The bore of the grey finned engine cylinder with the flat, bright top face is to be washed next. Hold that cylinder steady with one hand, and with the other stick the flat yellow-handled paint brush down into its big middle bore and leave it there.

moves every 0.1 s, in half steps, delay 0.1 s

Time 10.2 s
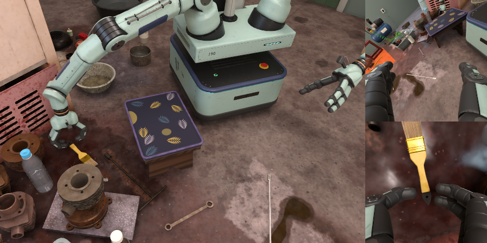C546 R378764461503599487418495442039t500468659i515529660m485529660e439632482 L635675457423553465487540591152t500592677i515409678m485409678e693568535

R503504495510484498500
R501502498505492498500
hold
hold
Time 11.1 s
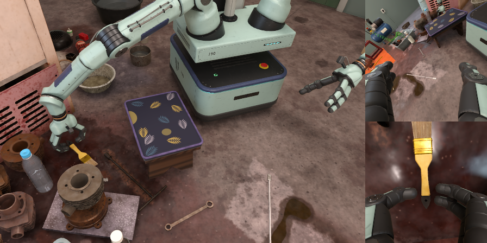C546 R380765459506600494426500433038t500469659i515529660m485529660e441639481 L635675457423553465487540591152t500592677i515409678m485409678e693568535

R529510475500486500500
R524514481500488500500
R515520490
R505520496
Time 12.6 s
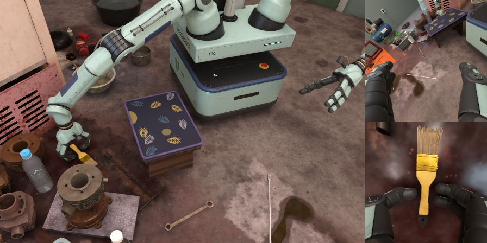C546 R386771453506600494434500425035t500470659i515528660m485528659e444643479 L635675457423553465487540591152t500592677i515409678m485409678e693568535

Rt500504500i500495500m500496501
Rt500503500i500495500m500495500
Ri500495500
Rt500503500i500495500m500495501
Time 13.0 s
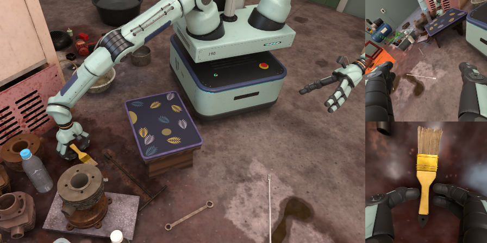C546 R386771453506600494434500425026t500475659i515522660m485525659e444643479 L635675457423553465487540591152t500592677i515409678m485409678e693568535

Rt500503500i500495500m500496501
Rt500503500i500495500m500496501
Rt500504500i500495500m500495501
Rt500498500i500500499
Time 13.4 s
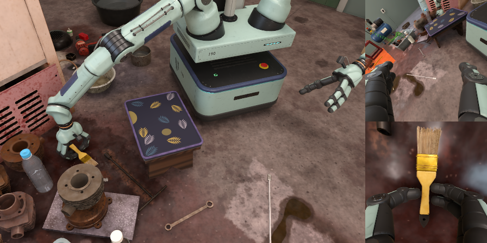C546 R386771453506600494434500425020t500477659i515518661m485521660e444643479 L635675457423553465487540591152t500592677i515409678m485409678e693568535

R501502503i500501499m500495500
R501498503m500495500
R501492503m500495500
R500482500t500502499m500500499
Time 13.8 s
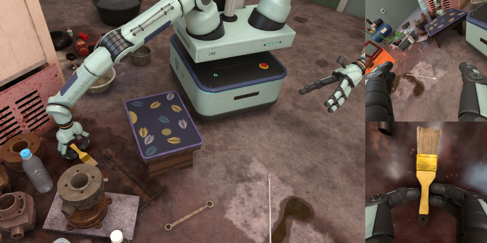C546 R386771454507600495434500425020t500475659i515518660m485517660e444642479 L635675457423553465487540591152t500592677i515409678m485409678e693568535

R500472500t500507497i500496498m500498498
R500468500t500512495i500493497m500495497
R501462498t500513494i500491496m500491496e506464485
R503462499e508464484
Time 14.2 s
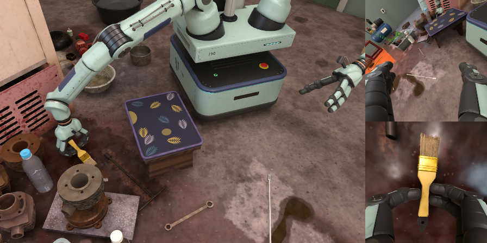C546 R386765454506600494434500425016t500479658i515517659m485517659e444637477 L635675457423553465487540591152t500592677i515409678m485409678e693568535

R500468500i500491496m500490495
R500480500t500511494
R500490500
Ri500491496
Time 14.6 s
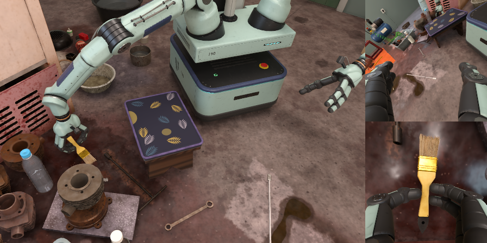C546 R386759453507600494434500425015t500479658i515517659m485517659e445630475 L635675457423553465487540591152t500592677i515409678m485409678e693568535

hold
hold
R501494498501502498500 L494500499t500496500i500504500m500504500
R501488498502506496500 L483500498502498501500t500493500i500507500m500507500
R502478496504512493500 L469498495503496504500t500490500i500510500m500510500
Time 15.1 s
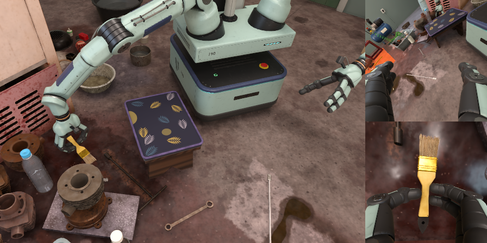C546 R386758453507600495433501426015t500479658i515517659m485517659e445630475 L634675457423553465487540591152t500590677i515412678m485412678e693568535

R503470495506518489500 L455498494504494505500t500490500i500510500m500510500
R506458494508522486500 L443498492506492506500t500490500i500510500m500510500
R510452494508526484500 L434498492506492506500t500492500i500511500m500511500
R512448490509530482500 L430496492505492507500t500494500i500511500m500511500
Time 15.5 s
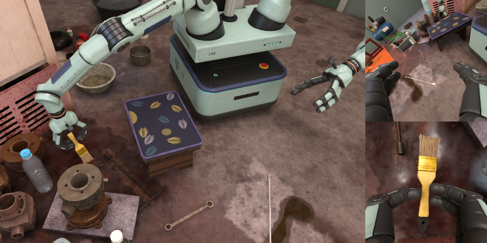C546 R388751452515599498424510436015t500479658i515517659m485517659e445629475 L624675455423552463481536591130t500577677i515425678m485425678e692568532

R517446489509532480500 L425494492507490508500t500495500i500511500m500511500
R523446492509532480500 L424494493507490508500t500494500i500511500m500511500
R525444491510530481500 L424494493506490506500t500493500i500511500m500511500
R529444488510530481500 L426494494506490506500t500492500i500511500m500511500e493514480
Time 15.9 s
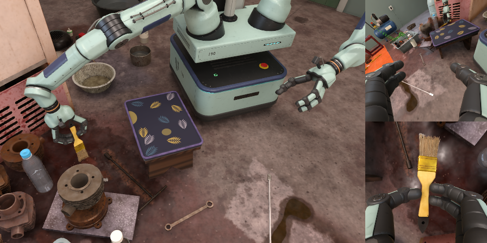C546 R392739450528596499413525457015t500479658i515517659m485517659e444626476 L607674453422549461473530591110t500570677i515438678m485438678e690570529

R533444488509530480500 L424492493507492508500t500492500i500511500m500511500
R537444490509530480500 L426490494505492507500t500491500i500511500m500511500
R538444489510530481500 L425492496505492507500t500491500i500512500m500512500
R537448490509528482500 L431492497506492506500t500491500i500512500m500512500
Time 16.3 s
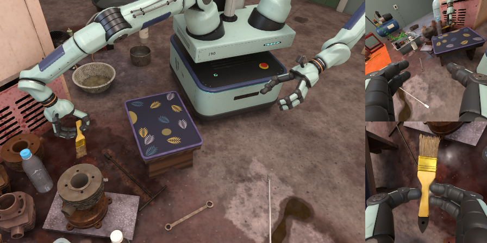C546 R401725448543590497411542483015t500479658i515517659m485517659e444618475 L589672452423547458465523591084t500559677i515452678m485452678e689576523

R538452489507526483500 L434492496506492506500t500491500i500512500m500512500e460492465
R540452489508528481500 L434490496505492507500t500491500i500512500m500512500e437472457
R542450489510530481500e513472489 L430490494505490507500t500490500i500512500m500512500e429472455
R548448487510530481500 L428490495506490506500t500490500i500506500m500506500e427476459
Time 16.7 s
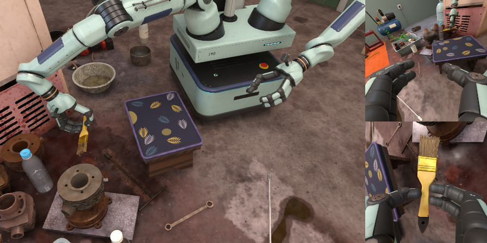C546 R408716445551586493414552502015t500479658i515517659m485517659e446613473 L576670451423545456459518590062t500550677i515464678m485464678e681574516

R550450486510530481500 L425490496506490506500t500489500i500505500m500505500e423476461
R550452486509530480500 L424490498508490506500t500489500e424480464
R550452486509530480500 L424490498508490506500t500488500
R550454486510530481500 L427490497505490507500t500496499i500504499m500504499
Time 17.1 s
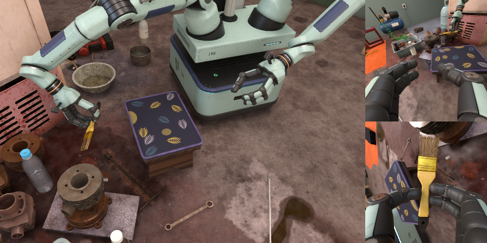C546 R421703442561577484427563527015t500479658i515517659m485517659e451602470 L557668450424544452451510587041t500535677i515471678m485471678e661569506

R552458487510530481500 L426488499505490507500t500491497i500508498m500508498
R550460486510530481500 L424488498508490506500t500498500i500500499m500500499e427488479
R551462484509530480500 L422488497508492506500t500498500i500498500m500498500e431494481
R551464484509530480500 L425490496507490508500t500501501i500496501m500496501e428494482
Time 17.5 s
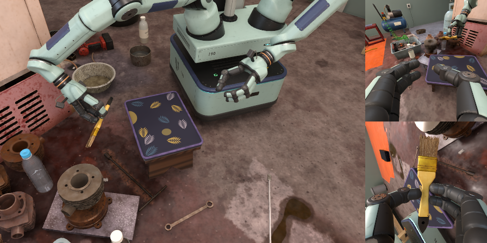C546 R431695439566571476443569545015t500479658i515517659m485517659e455595469 L543666450425543450446504584032t500529676i515475677m485475677e649567502

R550466486510530481500 L424488498505490507500e426494485
R549470485510530481500 L424488498505490507500e426496490
R547474484509530480500 L424490498507490508500e427498493
R546478486509530480500 L424490498509488509500e417490499
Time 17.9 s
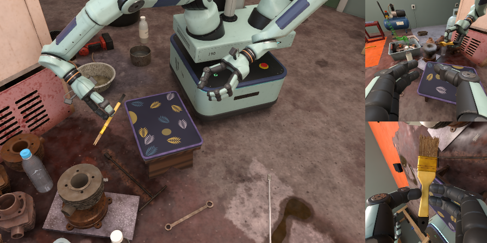C546 R443688434569562463469572563015t500479658i515517659m485517659e462587466 L524664449426541446440495580036t500530676i515472678m485472678e630566499

R544480485510530481500 L425490496509488509500e403482507
R542484484509530482500 L425492496508488506500e394478516
R540488485509530482500 L426492494507488508500e401484520
R536492488508530481500 L424492493509488509500e401490524
